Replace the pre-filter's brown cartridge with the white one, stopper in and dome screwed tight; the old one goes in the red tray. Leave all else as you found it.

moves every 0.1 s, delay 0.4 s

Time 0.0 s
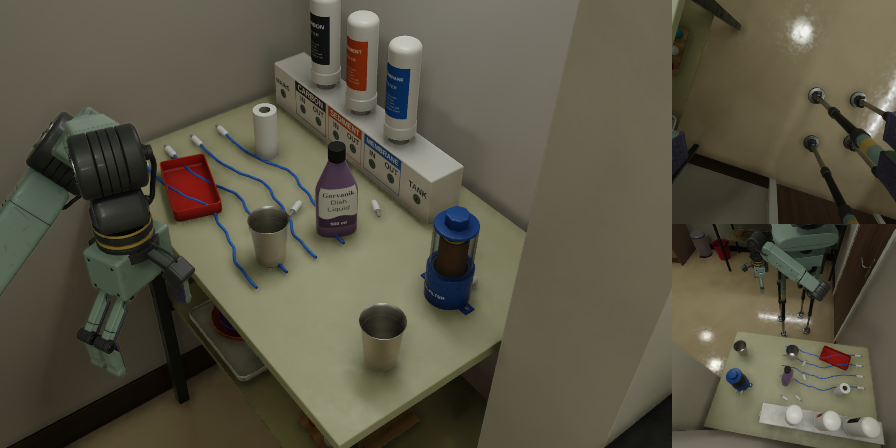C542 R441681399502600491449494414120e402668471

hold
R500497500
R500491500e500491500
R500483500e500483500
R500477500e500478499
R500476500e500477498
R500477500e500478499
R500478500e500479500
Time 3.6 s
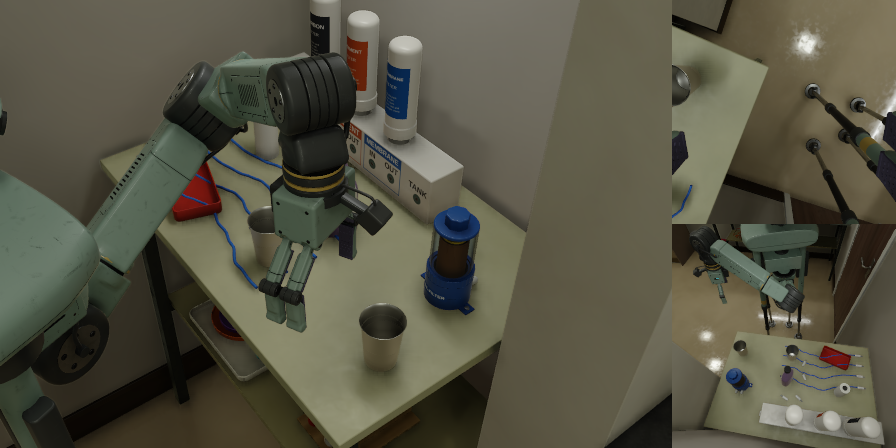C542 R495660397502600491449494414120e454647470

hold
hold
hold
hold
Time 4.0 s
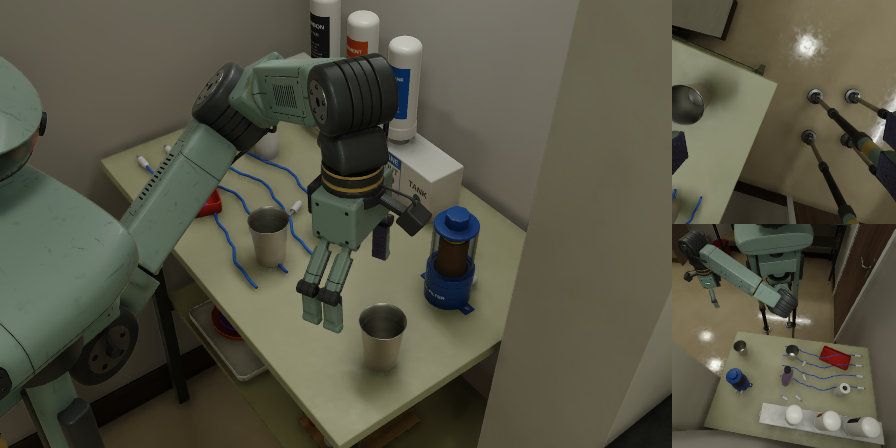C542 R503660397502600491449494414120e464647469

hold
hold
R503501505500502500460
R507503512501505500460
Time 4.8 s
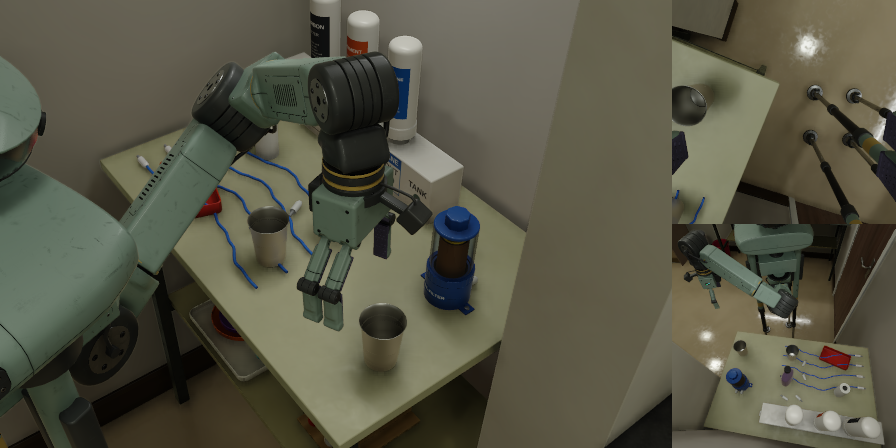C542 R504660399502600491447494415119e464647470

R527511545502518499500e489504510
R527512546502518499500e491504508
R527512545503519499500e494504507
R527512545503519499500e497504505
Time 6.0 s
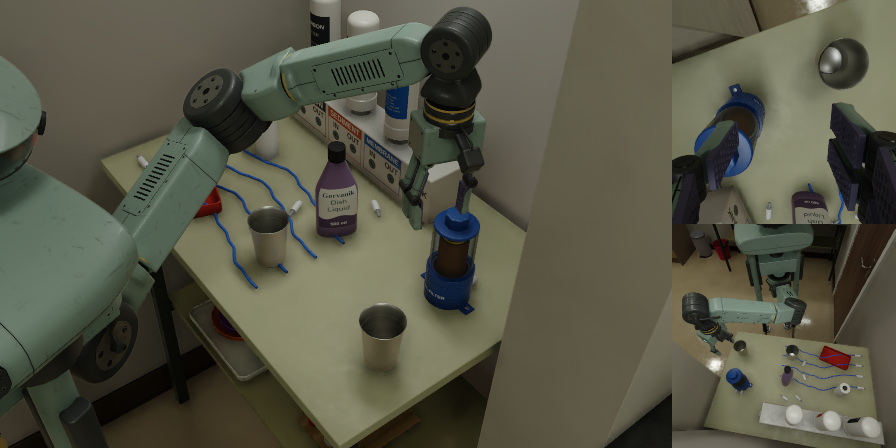C542 R535674451500600497404499473063e459655479

R505501506501503500500
R502500502
hold
hold
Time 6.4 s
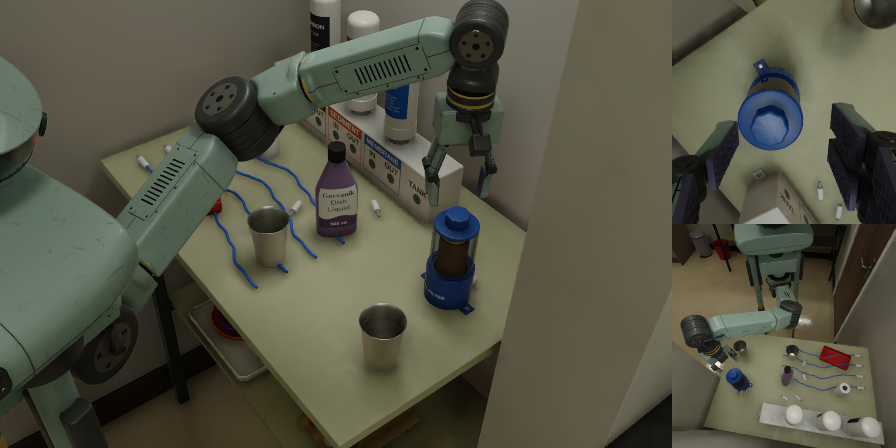C542 R543678465500600499400500493063e463657477

R500500499500513499500
R500500499500527500500
R500500500500539500500e500499500
R501500500500547500500
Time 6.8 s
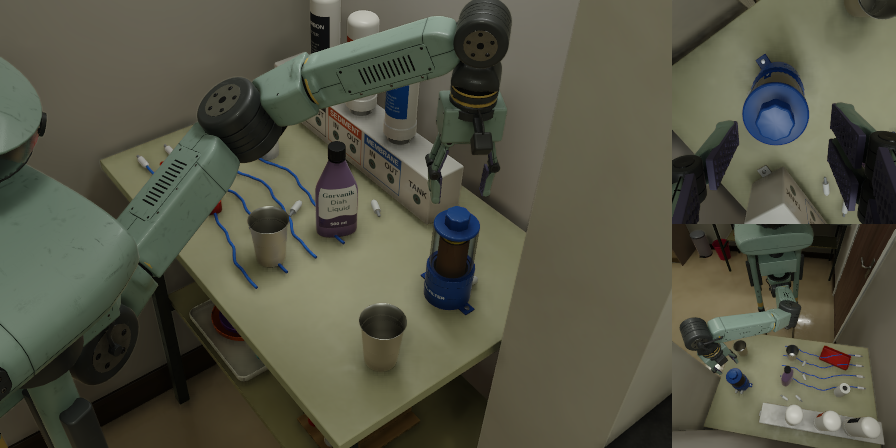C542 R544678466500600500400500494063e464657477

R500500500500551500500e499499500
R500500500500551500500
R500500500500543500500e499499500
R500501500500533500500
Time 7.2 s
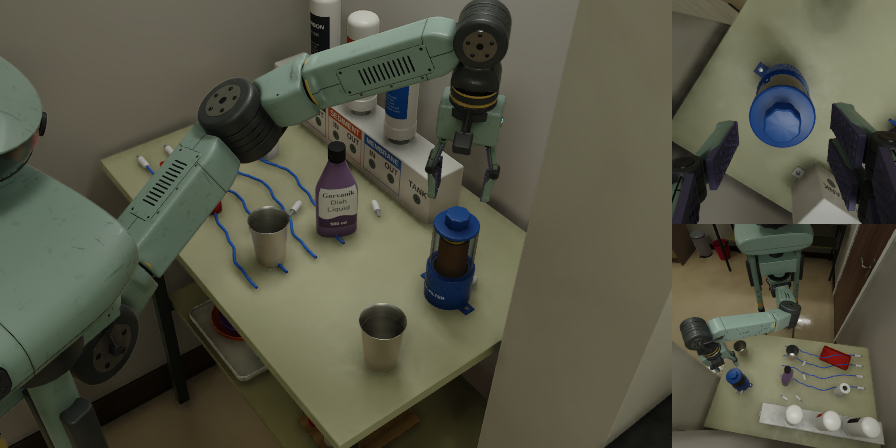C542 R544678466500600500407500536063e464658477

R501504502500522500500
R502509504500514500500
R503516507500512500500
R503521509500514500488
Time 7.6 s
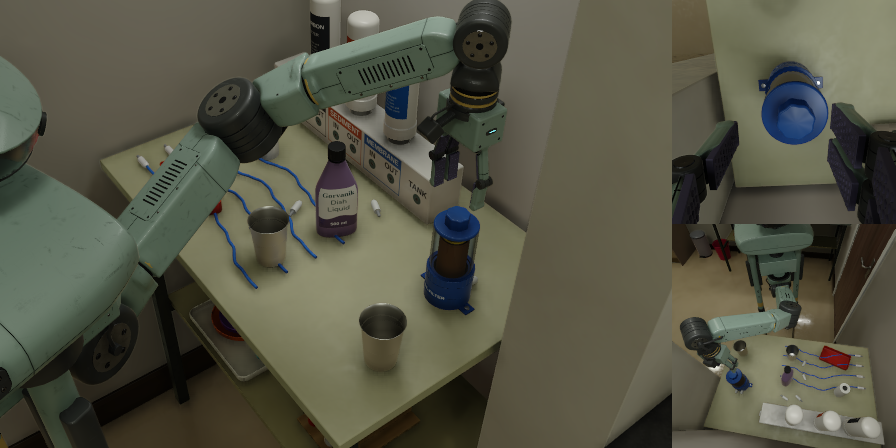C542 R544678466500600500450500587063e464658477

R503522508500514500500
R503521506500513499500
R502519504500511499500
R501517502500509500500
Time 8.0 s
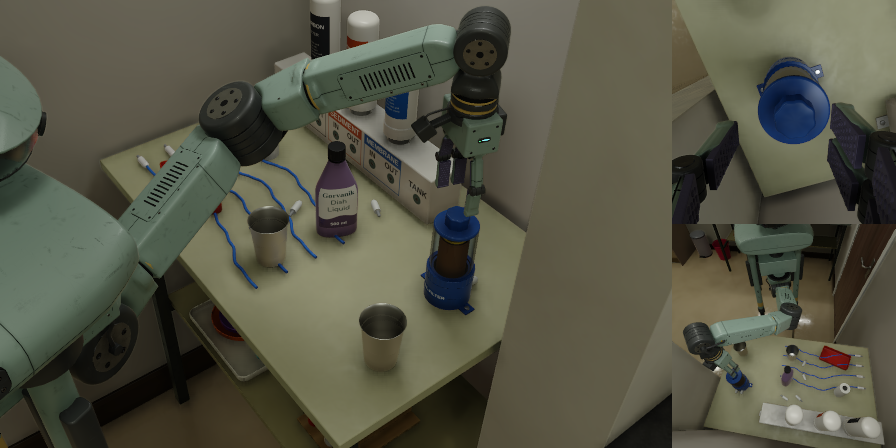C542 R545683468500600500472500596063e464660478

R501513501500506500500e497503503
R500509500501504500500e496498502
Re497498501
R500501500500501500500
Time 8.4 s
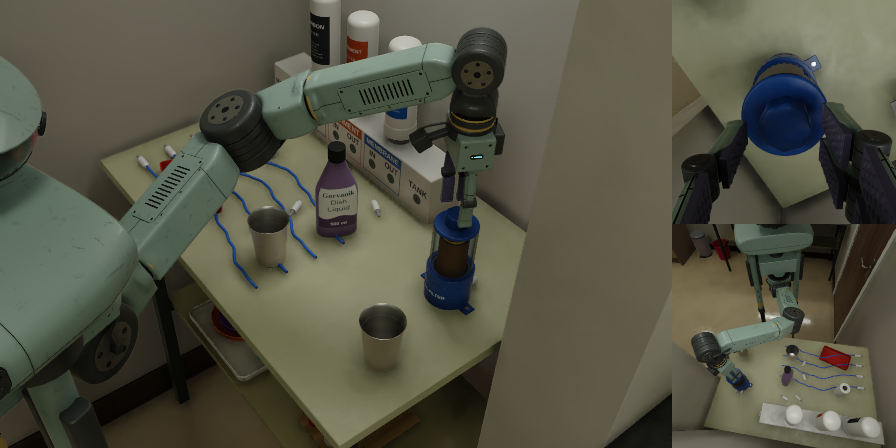C542 R546692471501600500490500599051e463665481

hold
R500500500
R500500500500500500460
R500501500500502500460
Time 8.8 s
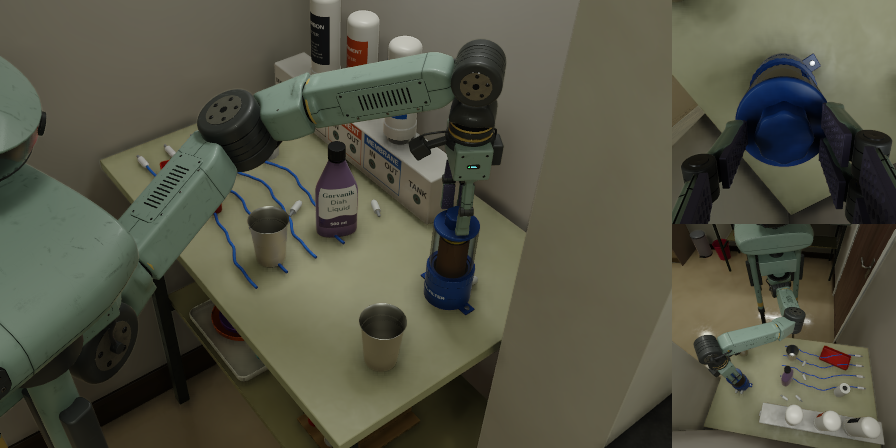C542 R546695471501600501495499600051e462666482

R499502500500505500460
R499503500499506501460
R499503501500506501463
hold
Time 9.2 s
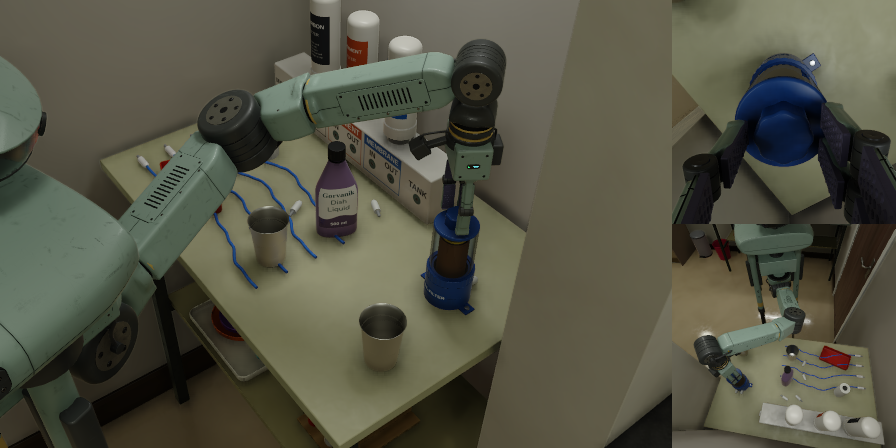C542 R546695471501600500495500600047e462666482

hold
hold
R500504501500500500500
R500504501500488500500
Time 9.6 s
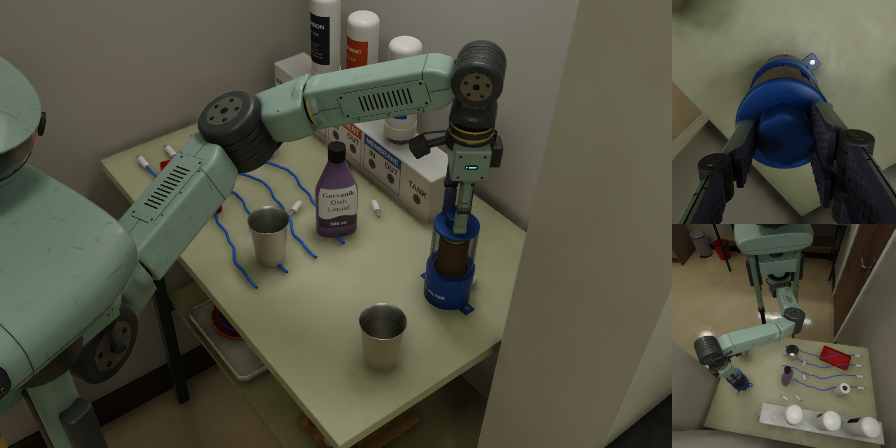C542 R546695471500600500502500600036e462666482

R500503501500472500500
R500503501500456501500
R500503501500446500500
R500503501500442500500
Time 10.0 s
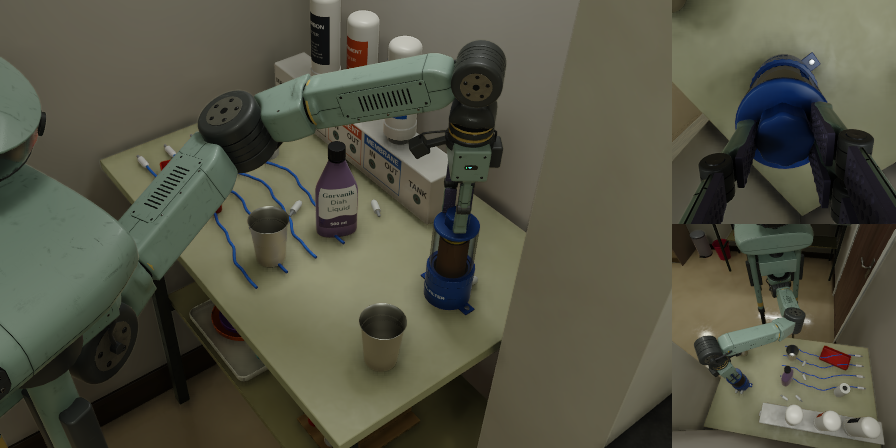C542 R546695471500600500501500600036e462666482

R500503501500442500500
R500503500500444500500
R500503500500444500500
R500503500500442500500
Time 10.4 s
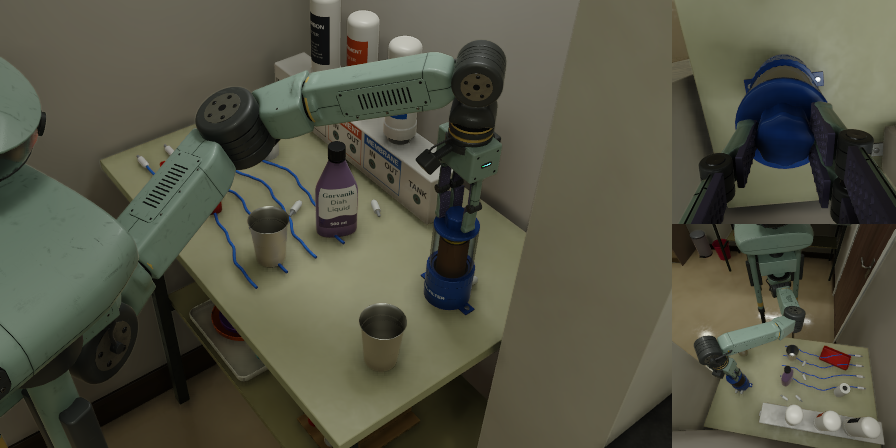C542 R546695471500600500440500580036e461665482

R500503500500443500500
R500503500500442500500
R500503500500443500500
R500503500500443500500
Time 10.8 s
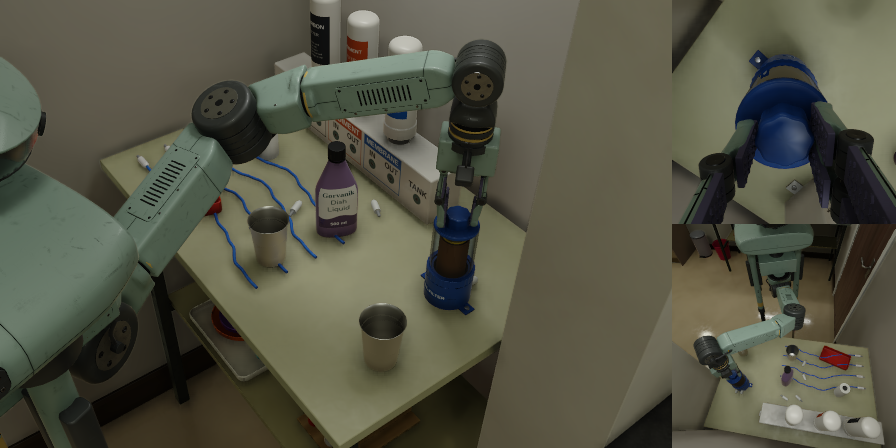C542 R546695471500600500401500511036e460662481

R500503500500443500500
R500503500500443500500
R500503500500443500500
R500503500500443500500e499497499
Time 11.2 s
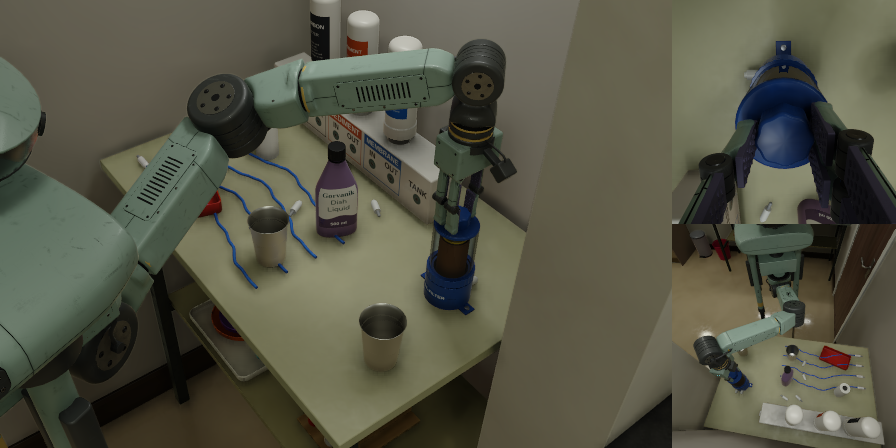C542 R546695471500600500425500434036e459658480

R501503500500442500500
R501503500500442500500e499499500
R501503500500442500500e501503502
R501503501500444500500
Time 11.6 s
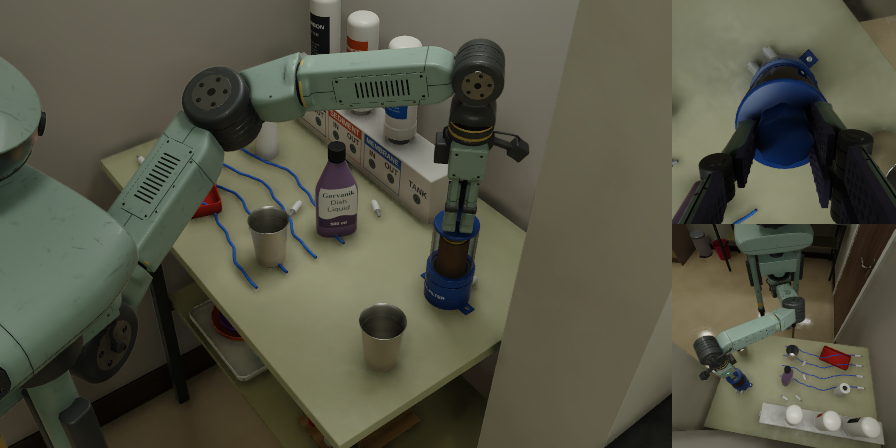C542 R545695471500600500498500400036e458654479

R501503501500443500500e500502501
R501503501500442500500e501503501
R501503501500443500500
R500503501500442500500e500502502
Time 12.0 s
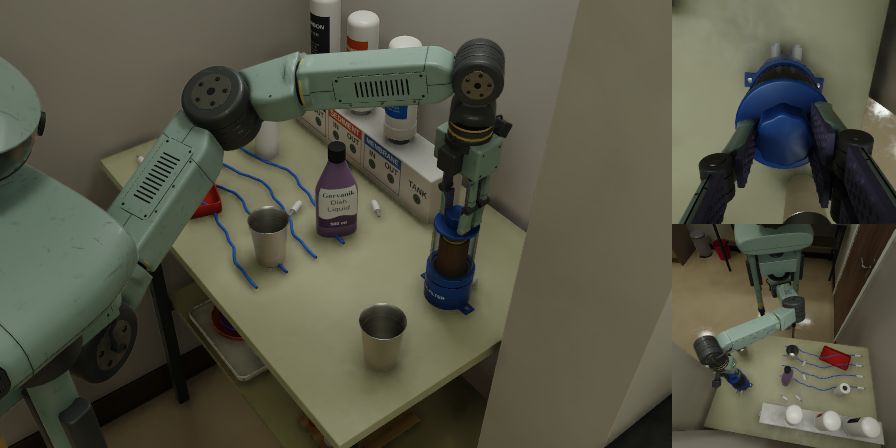C542 R545695471500600500572500431036e458654479

R500503501500443501500
R500503501500443501500
R500503501500445501500
R500503501500452501500e499495497
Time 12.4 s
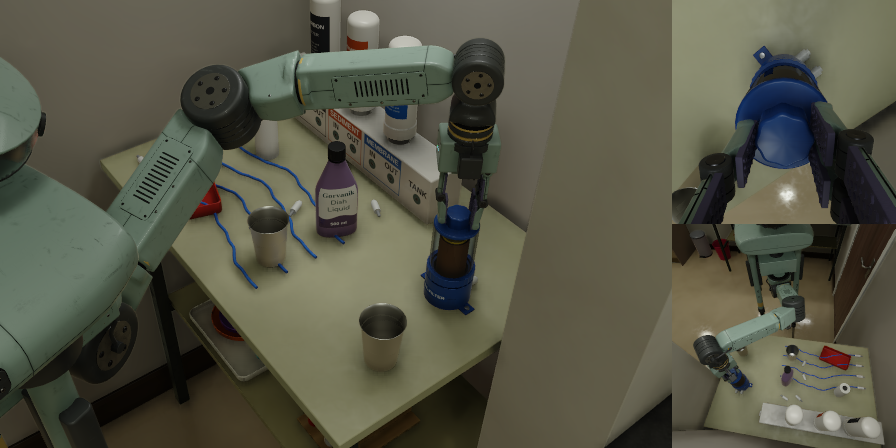C542 R546695471500600500600500506036e458653478

R500503501500461501500
R500503501500478501500
R500503501500492501500
hold
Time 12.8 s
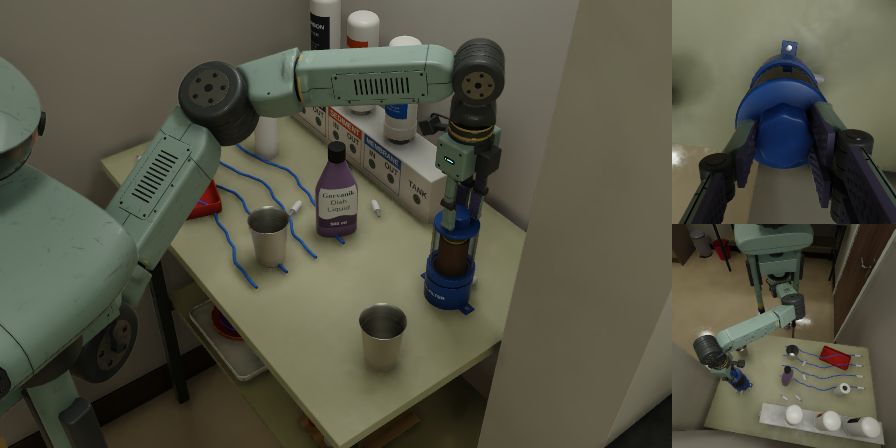C542 R546695471500600500564500577036e457651478

hold
R500501501500501501512
R500499501500505500500
R500499501500516500500
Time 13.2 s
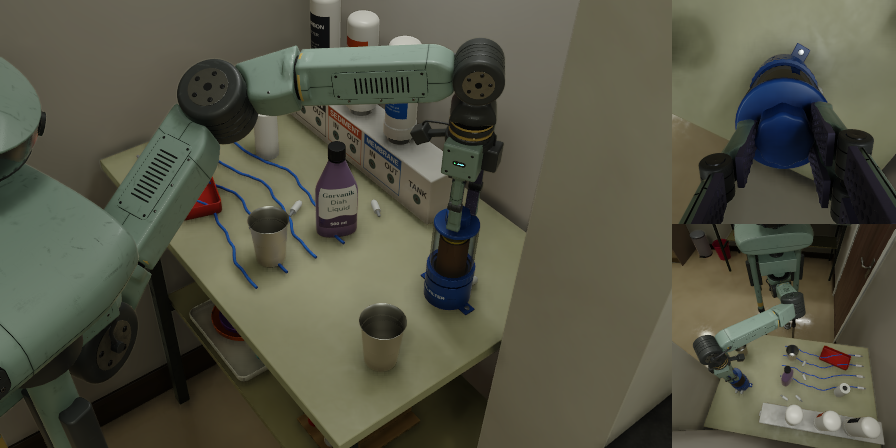C542 R546695471500600500542500591036e457650477

R500499500500529501500
R500500499500542501500
R500500499500550500500
R500500500500555500500
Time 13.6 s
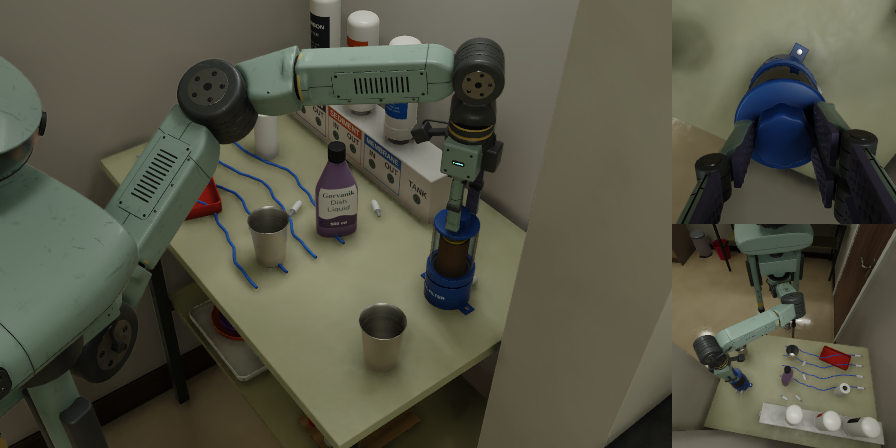C542 R546694471501600500547500588042e457650477

R500500500500556500500
R500501500500556500500
R500500500500556500500
R500500500500556500500
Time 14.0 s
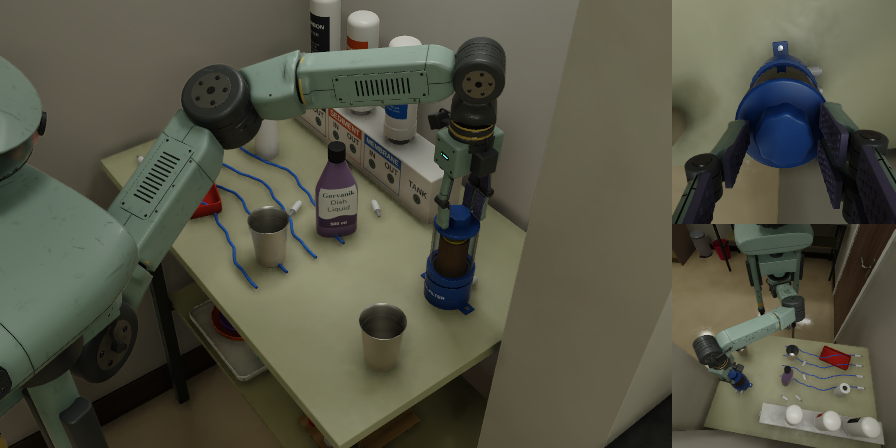C542 R546694471500600500591500542048e458653478

R500500500500555500500
R500500500500557500500
R500500500500557500500
R500500500500556500500
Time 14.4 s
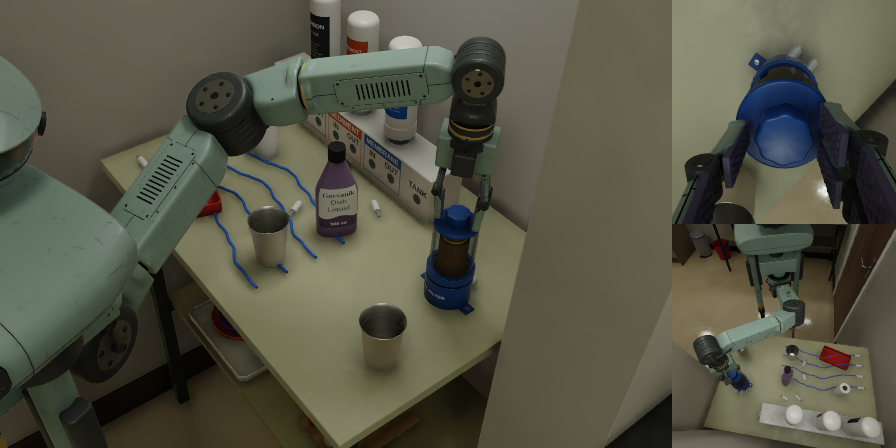C542 R546694471500600500593500463048e459657480

R500501501500555500500
R500500500500556500500
R500500500500557500500
R500500500500556500500
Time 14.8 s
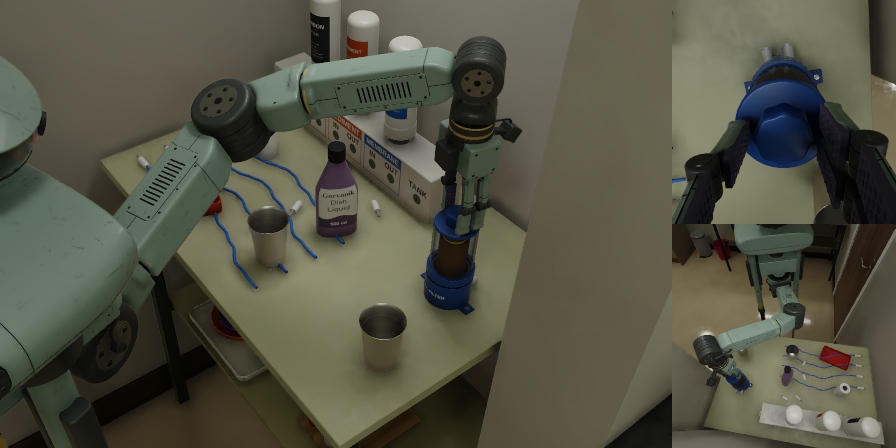C542 R546694471500600500535500406048e460660481

R500500500500557500500e500500500
R500500500500555500500
R500500500500555500500
R500501500500555500500
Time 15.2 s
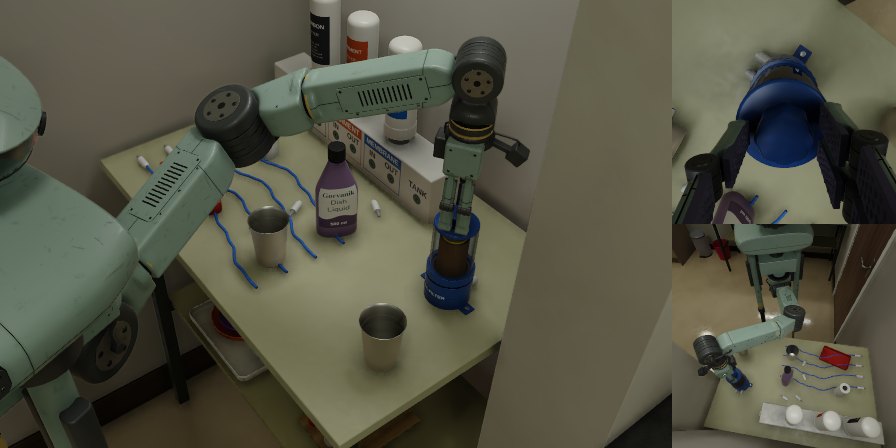C542 R546694471500600500455500411048e461663482

R500500500500557500500e500497499
R500500500500556500500e499492498
R500499500500557500500
R500500500500556500500
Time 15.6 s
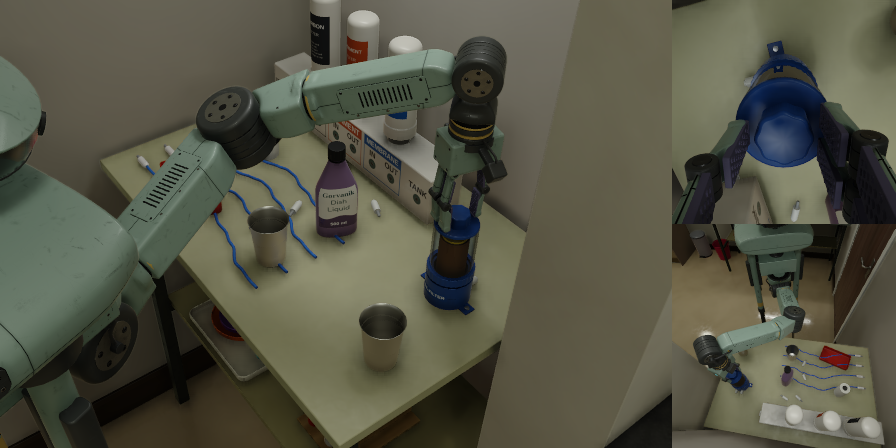C542 R546694471500600500404500472048e462664482

R500501500500556500500
R500500500500555500500e498498500
R500500500500553500500
R500500500500545500500
